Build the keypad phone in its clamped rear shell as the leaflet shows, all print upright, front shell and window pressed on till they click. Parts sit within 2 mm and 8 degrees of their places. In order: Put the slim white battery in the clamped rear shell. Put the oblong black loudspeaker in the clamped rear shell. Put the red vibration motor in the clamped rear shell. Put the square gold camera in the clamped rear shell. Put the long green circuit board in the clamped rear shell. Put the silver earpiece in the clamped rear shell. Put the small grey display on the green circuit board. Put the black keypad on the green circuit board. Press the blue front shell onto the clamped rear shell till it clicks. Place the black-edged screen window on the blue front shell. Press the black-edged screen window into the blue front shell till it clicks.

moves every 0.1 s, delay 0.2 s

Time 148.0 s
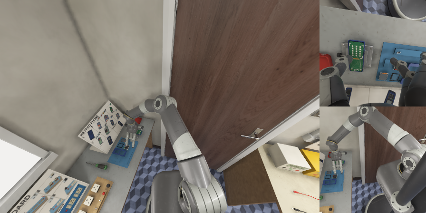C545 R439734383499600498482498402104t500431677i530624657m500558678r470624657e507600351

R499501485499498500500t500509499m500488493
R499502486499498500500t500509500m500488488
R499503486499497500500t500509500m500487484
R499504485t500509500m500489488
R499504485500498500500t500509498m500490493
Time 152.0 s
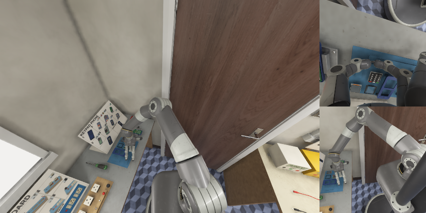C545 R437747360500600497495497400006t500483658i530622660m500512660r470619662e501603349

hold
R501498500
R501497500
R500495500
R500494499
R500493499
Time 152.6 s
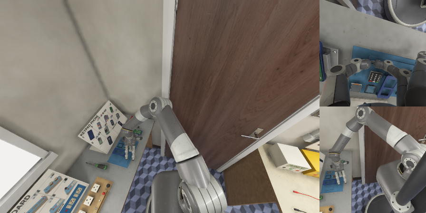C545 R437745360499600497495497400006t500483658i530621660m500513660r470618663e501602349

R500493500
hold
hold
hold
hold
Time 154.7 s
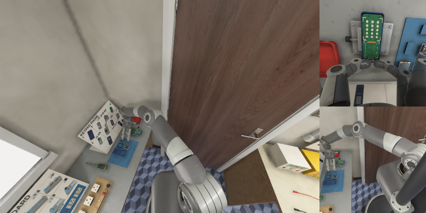C545 R426741401500600497475497403006t500483658i530621660m500513660r470618663e492624347

hold
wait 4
R501501500
R502502500
R502503501
R501503501
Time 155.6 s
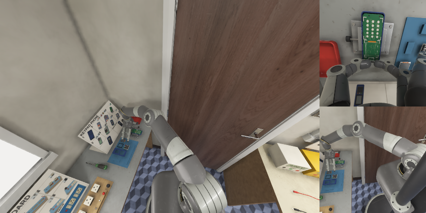C545 R426741401500600498475498403006t500483658i530621660m500513660r470618663e493624347

R501502501
R501501501
R501501500
hold
hold
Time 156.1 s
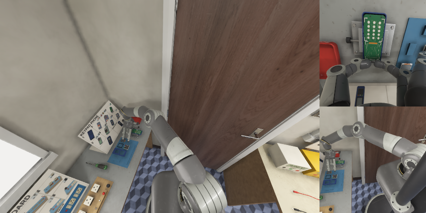C545 R426742402500600498475498403006t500483658i530621660m500513660r470618663e493625347

hold
R499498500
R499497499
R499497499
R499498499
hold
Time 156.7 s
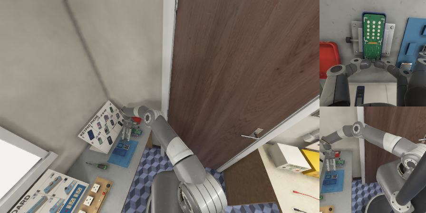C545 R426742401500600498475498403006t500483658i530621660m500513660r470618663e493624347

R501501500
R502502501
hold
R501501501
R501501501
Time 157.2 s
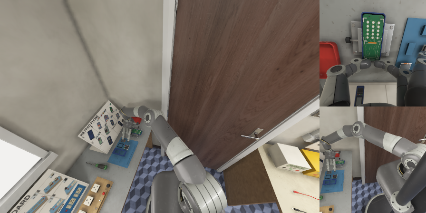C545 R426742401500600498475498403006t500483658i530621660m500513660r470618663e493625347

hold
hold
hold
Rt500501500m500499499r500502499
Rt500499500m500499500r500501500
R500500500t500498500m500502500
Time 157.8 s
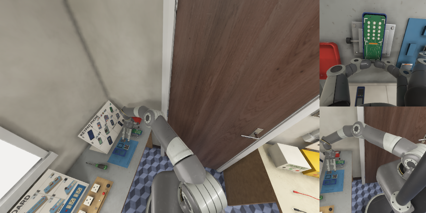C545 R426742402500600498475498403006t500483658i530621660m500513660r470618663e493625347

Rt500497500m500503500
Ri500501499m500505500r500501500
Ri500502498r500504497
Rr500505496
Ri500502498
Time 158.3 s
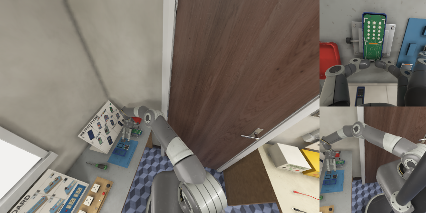C545 R426742402500600498475498403012t500481658i530621660m500516660r470619662e493625347

Ri500502498r500503497
hold
Rr500502498
hold
hold
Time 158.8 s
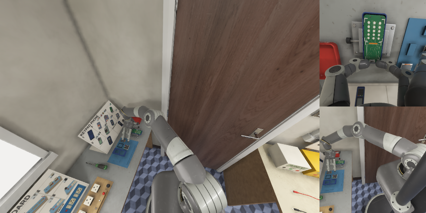C545 R426742402500600498475498403013t500480658i530624657m500517660r470624658e493625347

R500490500
R500481500
R500476500
R501479499
R501488500
Re503500501
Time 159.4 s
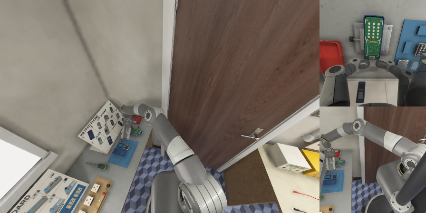C545 R426734402500600498475498403013t500480658i530624657m500517660r470624657e494617348

R500500500
hold
hold
Rt500492508m500509507
Rt500472519m500531519
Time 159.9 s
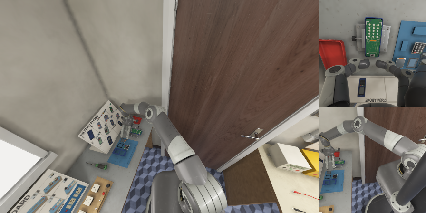C545 R426732402500600498474498403013t500480658i530624657m500517660r470624657e495617348

Rt500444521m500550520
Rt500440513m500558511
Rt500449501
Rm500528497
Rt500486496
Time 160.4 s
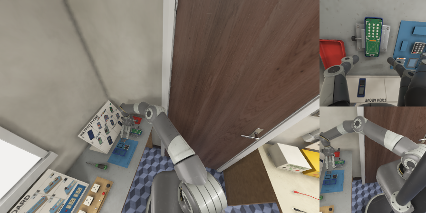C545 R426732402500600498475498403133t500421680i530624657m500578681r470624657e495617348

hold
R500500499t500502499m500496499
R497500495t500511500m500488500
R495501491
R493501489t500511499m500489499
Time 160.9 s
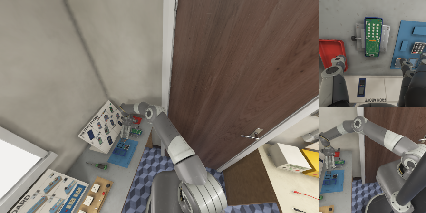C545 R426732401500600498474498403152t500410676i530624657m500587679r470624657e495617348

R493501489501500500500t500508499m500489499
R493501489t500507499m500489499
R493501489t500506500m500488500
R493501489t500506500m500487500
R493501489t500507500m500487501
